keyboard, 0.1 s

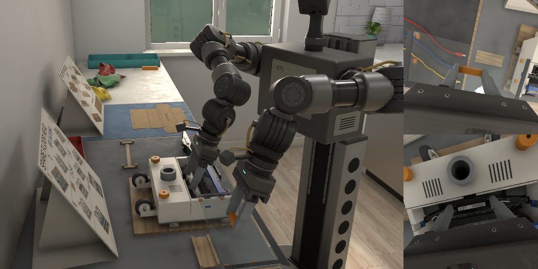R -22 564 1116, -37 93 -8, -20 0 98, 84. L 82 493 791, -34 94 -7, -20 0 98, 49. Base. Camera 616, 1 36 93, 100 -2 0

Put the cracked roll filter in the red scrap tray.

L> x10
